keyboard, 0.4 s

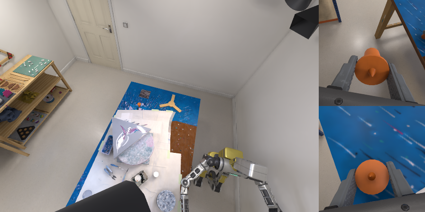R 273 1675 -253, -27 82 -50, -88 0 48, 48. L 713 1412 -261, -46 77 -45, -71 0 71, 48. Base. Camera 2489, 6 83 55, 100 -7 0

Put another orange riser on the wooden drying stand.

R> d7 r73 w10 x10 L> x10
